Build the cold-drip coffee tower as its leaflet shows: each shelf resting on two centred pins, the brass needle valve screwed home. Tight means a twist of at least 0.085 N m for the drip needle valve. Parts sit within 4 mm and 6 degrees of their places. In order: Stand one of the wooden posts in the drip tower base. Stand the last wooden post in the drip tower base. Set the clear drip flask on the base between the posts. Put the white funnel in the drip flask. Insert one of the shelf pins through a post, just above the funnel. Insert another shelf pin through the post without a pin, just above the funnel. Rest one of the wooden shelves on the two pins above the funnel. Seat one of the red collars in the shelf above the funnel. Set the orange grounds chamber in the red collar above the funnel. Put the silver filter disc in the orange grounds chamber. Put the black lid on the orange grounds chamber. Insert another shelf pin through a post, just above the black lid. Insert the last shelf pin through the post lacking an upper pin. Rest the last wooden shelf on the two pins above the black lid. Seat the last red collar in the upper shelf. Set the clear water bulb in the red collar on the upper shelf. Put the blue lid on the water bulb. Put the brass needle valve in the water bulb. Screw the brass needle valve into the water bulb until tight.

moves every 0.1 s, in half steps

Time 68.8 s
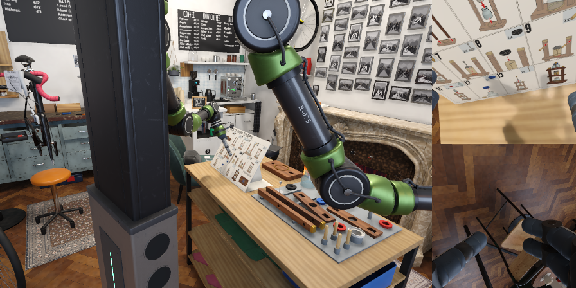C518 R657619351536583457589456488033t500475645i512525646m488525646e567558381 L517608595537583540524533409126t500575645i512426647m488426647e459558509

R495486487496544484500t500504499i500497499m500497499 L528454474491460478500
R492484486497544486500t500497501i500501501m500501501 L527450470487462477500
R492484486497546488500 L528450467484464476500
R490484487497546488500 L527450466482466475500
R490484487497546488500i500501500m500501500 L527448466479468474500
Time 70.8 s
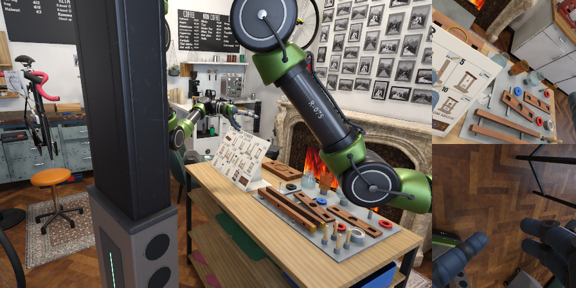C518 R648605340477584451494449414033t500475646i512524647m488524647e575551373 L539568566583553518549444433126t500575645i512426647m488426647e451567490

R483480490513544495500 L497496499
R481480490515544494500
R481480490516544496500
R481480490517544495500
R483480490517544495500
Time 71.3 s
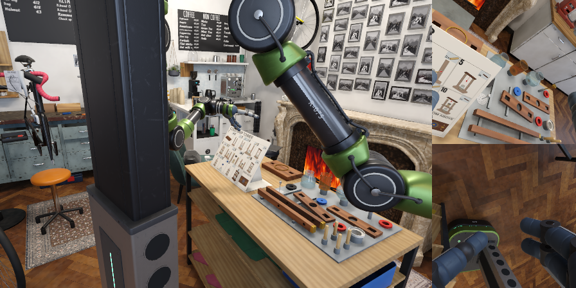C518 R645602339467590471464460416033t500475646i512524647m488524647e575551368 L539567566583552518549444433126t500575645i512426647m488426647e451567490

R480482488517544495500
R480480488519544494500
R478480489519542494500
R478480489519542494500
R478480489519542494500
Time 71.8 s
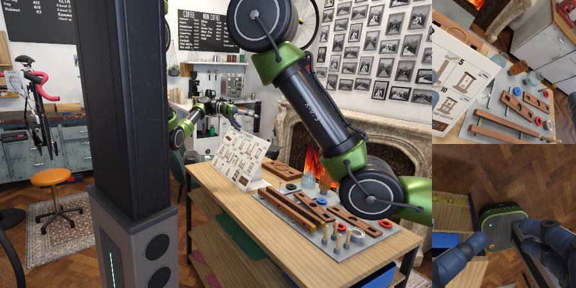C518 R641598337465593493439471426033t500475646i512524647m488524647e571552363 L539567566583552518549444433126t500575645i512426647m488426647e451567490

R478480489521542494500
R478478489521542494500
R478480489521542494500
R478480489521542494500
R478478489521542494500
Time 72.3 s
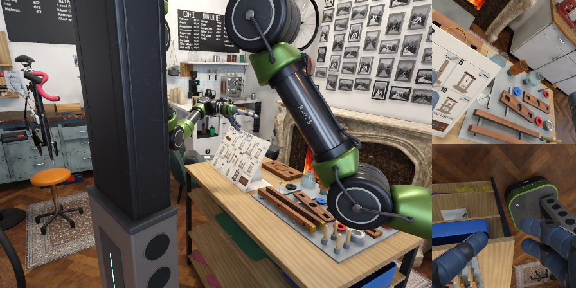C518 R637594335472594520416486448033t500475646i512524647m488524647e565554359 L539567566583552518549444433126t500575645i512426647m488426647e451567490

R477478490523540493500
R476478488523540493500
R473474487524540495500
R471472486524540495500
R469468482520536496500
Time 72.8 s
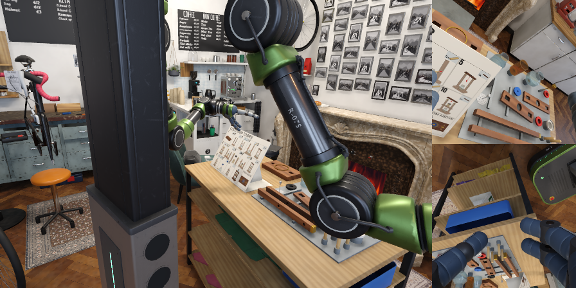C518 R632589333486589543403497474033t500475646i512524647m488524647e558557356 L539567566583553518549444433126t500575645i512426647m488426647e451567490

R468462478516528496500
R474468482510518498500
R483480490
hold
hold
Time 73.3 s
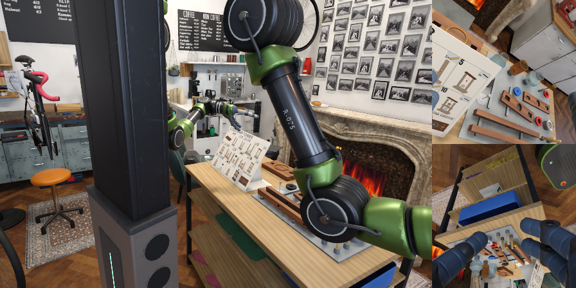C518 R629584330492587549401499485033t500475646i512524647m488524647e554559355 L539567566583552518549444433126t500575645i512426647m488426647e452567490

hold
hold
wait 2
R496496500 L494498500
R494496500 L492498501
hold
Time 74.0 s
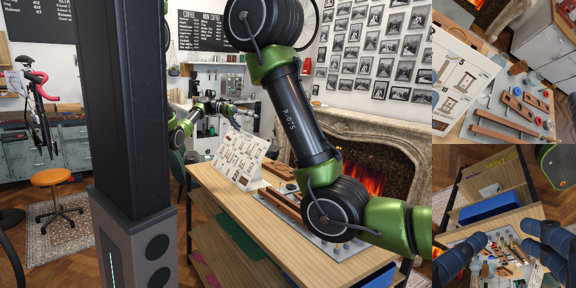C518 R629584330491587549401499485033t500475646i512524647m488524647e554559355 L538567566583553518549444433126t500575645i512426647m488426647e451567490

R496496500
hold
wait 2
B500501500
B502507503
B505518507
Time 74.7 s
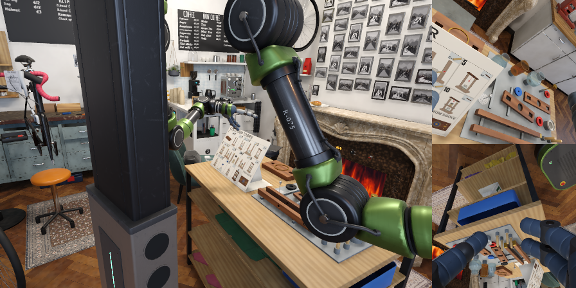C518 R629584331491587549401499484033t500475646i512524647m488524647e553559356 L537567567583553518550445433126t500575645i512426647m488426647e450567491

B507530511
B510542516
R489492511 B512551520
B513557522
B514560522
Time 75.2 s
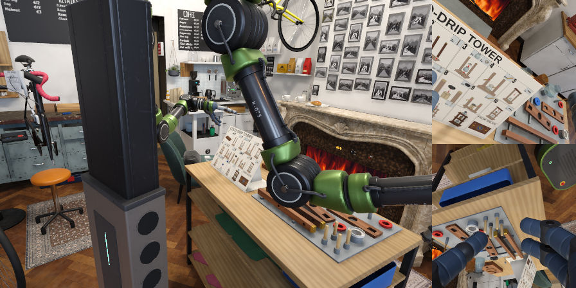C518 R618583368488587548403499477033t500475646i512524647m488524647e543559383 L510568596582552524554444437126t500575645i512426647m488426647e432567511

B514560522
B513557522
B511551520
B510543517
B508533513
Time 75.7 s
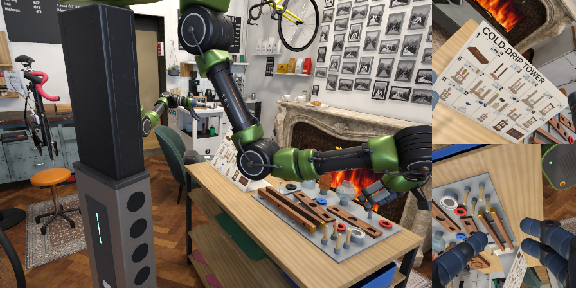C518 R605583403484587547405499470033t500475646i512524647m488524647e529559414 L480567623580552530558444441126t500575645i512426647m488426647e408567533

B505521508
B503509504
B504507504
B510515507
B518526513
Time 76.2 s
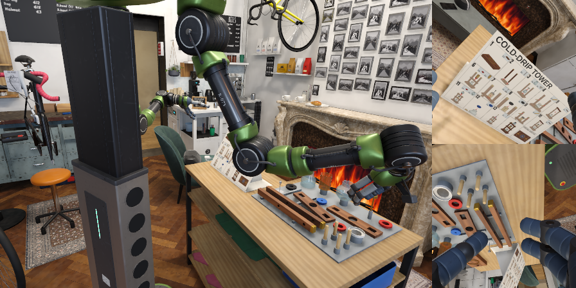C518 R604585412483586548405499468033t500475646i512524647m488524647e525559424 L474566629579553532560445442126t500575645i512426647m488426647e401567540

B525536518
B529545522
B532551525
B534552526
B533551525
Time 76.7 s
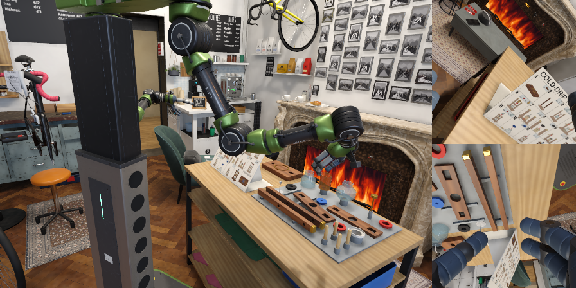C518 R594583461479587545409499459033t500475646i512524647m488524647e517559460 L444568665576552539565444449126t500575645i512426647m488426647e384567565

B530547524
B527541521
B522533517
B516524512
B508513507
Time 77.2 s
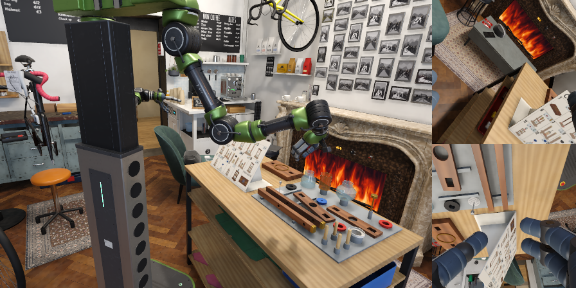C518 R585583492476587543412499453033t500475646i512524647m488524647e508559489 L423568685573552543568444453126t500575645i512426647m488426647e367567583

hold
hold
hold
hold
hold
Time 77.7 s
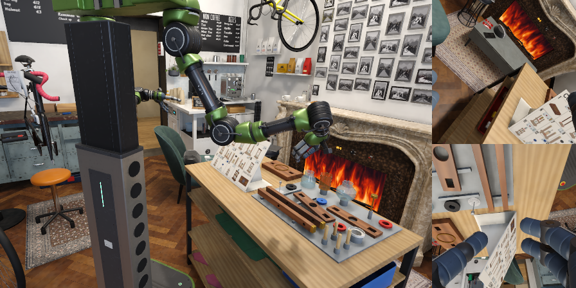C518 R586584490476586544412499453033t500475646i512524647m488524647e507559490 L424567683573553544568445453126t500575645i512426647m488426647e366567584

hold
hold
hold
hold
hold
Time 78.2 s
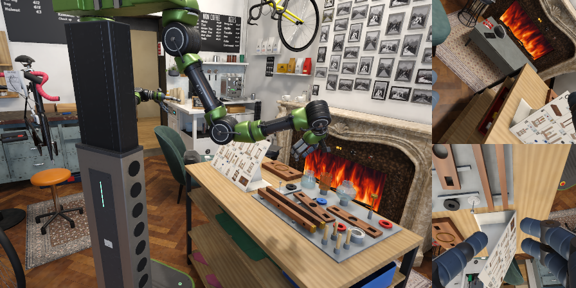C518 R586584491476587544412499453033t500475646i512524647m488524647e507559490 L423567685573552544568444453126t500575645i512426647m488426647e366567584

hold
hold
R496498501
R496502500 L496506500
R497514499e500516500 L497514499e500516500
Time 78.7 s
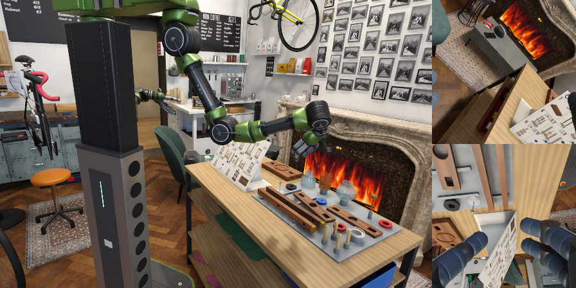C518 R586584491476587544412499453033t500475646i512524647m488524647e507559490 L423568685573553544568444453126t500575645i512426647m488426647e366567584

R497528497e500530500 L497526497e500530500
R497540499e500544500 L497540497e501544502
R497550499e500550500 L497550499e500548500
R497560499e498552501 L497562499e500552500
R497558499e498552501 L497560499e500552500
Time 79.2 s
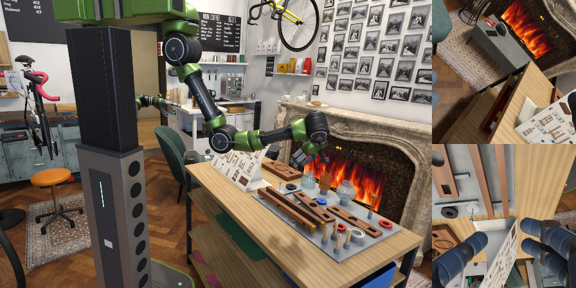C518 R586595491476587544412499453033t500475646i512524647m488524647e507567490 L424578684573553544568444453126t500575645i512426647m488426647e366575584

R496554500e498552501 L497556499e500552500
R496550500e500552500 L497550499e500552500
R497550499e500552500 L497550499e501552502
R497550499e500552500 L497552499e501552502
R497548499e500552500 L496550500e501552502
